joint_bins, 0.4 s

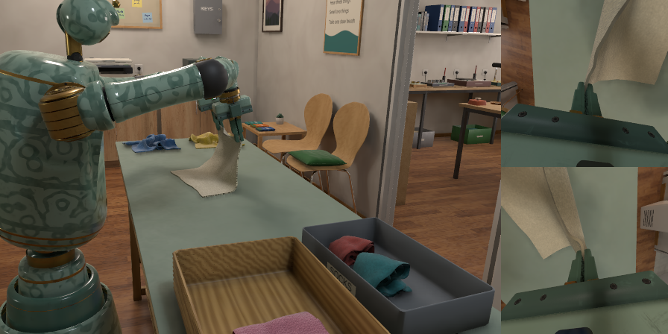R joints 116 5 -96 79 122 -100 16, 561 32 172, 24 2 -97, 97 -2 24, 3. L joints 93 51 -67 101 117 -119 -4, 568 284 160, 25 0 -97, -97 1 -25, 3. Torso joints 247. Base. Camera 148 -1268 469, 32 91 -28, 95 -32 2

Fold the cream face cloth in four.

124 126 129 119 126 129 121 1 126 124 129 120 123 130 122 1 128 128 128 128
